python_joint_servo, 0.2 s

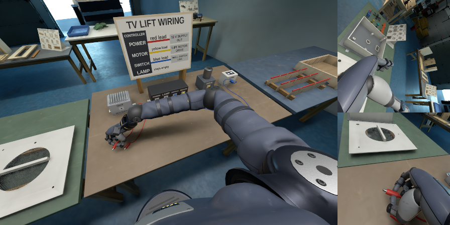R joints 72 20 -94 97 72 -40 36, 438 117 36, -33 24 -91, 63 78 -1, 2, tips 18 34 105, 18 58 108, 6 44 65, -10 42 58, -22 41 53. L joints 30 105 4 133 -127 90 0, 452 470 479, 99 9 -11, 13 -91 40, 96, tips 15 12 123, 21 -106 124, 4 -106 125, -13 -107 122, -28 -104 102. Torso joints 695. Base. Head -22 49. Camera 122 -28 563, 60 -24 -76, -37 -93 0
right.servo_j([1.255, 0.347, -1.635, 1.701, 1.265, -0.703, 0.628])
right.gripper.move(0.002)
right.move_thumb(0.018, 0.034, 0.105)
right.move_index(0.018, 0.058, 0.108)
right.move_middle(0.006, 0.044, 0.065)
right.move_ring(-0.010, 0.042, 0.058)
right.move_little(-0.022, 0.041, 0.053)
left.servo_j([0.516, 1.832, 0.066, 2.316, -2.213, 1.567, 0.005])
left.gripper.move(0.096)
left.move_thumb(0.015, 0.012, 0.123)
left.move_index(0.021, -0.106, 0.124)
left.move_middle(0.004, -0.106, 0.125)
left.move_ring(-0.013, -0.107, 0.122)
left.move_little(-0.028, -0.104, 0.102)
torso.move(0.695)
base.move(0.000, 0.000, 0.000)
head.move(-0.380, 0.861)

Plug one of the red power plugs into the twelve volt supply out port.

right.servo_j([1.235, 0.368, -1.608, 1.728, 1.157, -0.731, 0.842])
right.gripper.move(0.000)
right.move_thumb(0.018, 0.036, 0.105)
right.move_index(0.018, 0.056, 0.106)
right.move_little(-0.021, 0.041, 0.053)
